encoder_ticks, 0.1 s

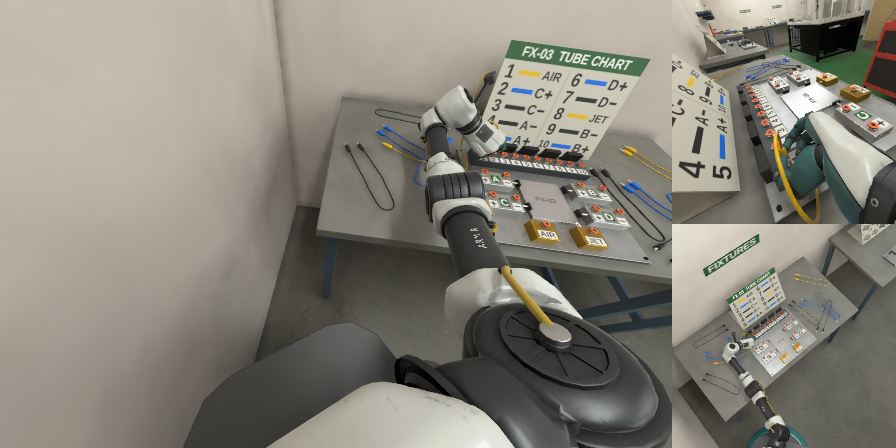R joints 64 39 30 -34 -90 146, 445 -765 61, 17 -67 -72, -97 -26 2, 2, tips 18 34 106, 18 57 108, 6 45 62, -10 43 55, -22 42 50. Torso joints 208. Base. Head -27 48. Camera 142 -40 487, 46 -30 -84, -45 -89 7
2780,2493,2386,1661,1021,3713,2,18,34,106,18,57,108,6,45,62,-10,43,55,-22,42,50,208,0,0,2048,1742,2594

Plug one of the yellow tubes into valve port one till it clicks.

2775,2493,2381,1664,1026,3718,0,20,57,92,23,36,93,6,45,63,-10,43,55,-21,41,51,207,0,0,2048,1742,2594
